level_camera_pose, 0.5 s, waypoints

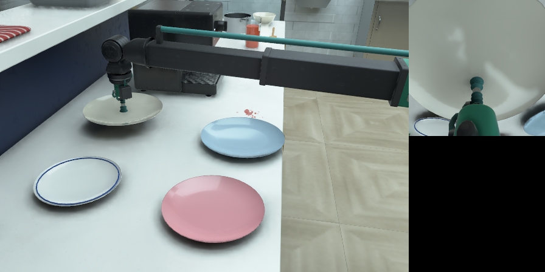R -246 483 1032, 0 100 0, 83 0 56, 0. Camera 531, 0 48 88, 100 0 0
R439621508500600500583500556000

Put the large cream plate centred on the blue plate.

R483618495
